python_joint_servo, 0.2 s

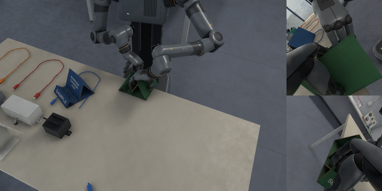R joints 8 13 -41 133 20 -86 -23, 421 20 806, 26 -4 -97, 29 96 4, 49, tips 10 -13 121, 24 56 123, 6 50 118, -14 58 121. L joints 44 49 -41 107 94 -78 -49, 507 75 814, 1 0 -100, 23 97 0, 67, tips 15 -4 123, 27 -87 124, 6 -88 124, -16 -87 121. Torso joints 544. Camera 1354 221 1771, -63 -11 -77, -18 98 1
right.servo_j([0.135, 0.235, -0.708, 2.315, 0.344, -1.505, -0.406])
right.gripper.move(0.049)
right.move_thumb(0.010, -0.013, 0.121)
right.move_index(0.024, 0.056, 0.123)
right.move_middle(0.006, 0.050, 0.118)
right.move_ring(-0.014, 0.058, 0.121)
left.servo_j([0.771, 0.851, -0.717, 1.866, 1.645, -1.358, -0.861])
left.gripper.move(0.067)
left.move_thumb(0.015, -0.004, 0.123)
left.move_index(0.027, -0.087, 0.124)
left.move_middle(0.006, -0.088, 0.124)
left.move_ring(-0.016, -0.087, 0.121)
torso.move(0.544)

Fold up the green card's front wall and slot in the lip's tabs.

right.servo_j([0.162, 0.227, -0.691, 2.328, 0.360, -1.548, -0.394])
right.gripper.move(0.046)
right.move_thumb(0.010, -0.014, 0.121)
right.move_index(0.024, 0.052, 0.122)
right.move_middle(0.006, 0.046, 0.119)
right.move_ring(-0.013, 0.059, 0.121)
left.servo_j([0.769, 0.843, -0.725, 1.851, 1.644, -1.357, -0.868])
left.gripper.move(0.052)
left.move_thumb(0.017, -0.017, 0.123)
left.move_index(0.027, -0.081, 0.125)
left.move_middle(0.006, -0.084, 0.124)
left.move_ring(-0.016, -0.085, 0.121)
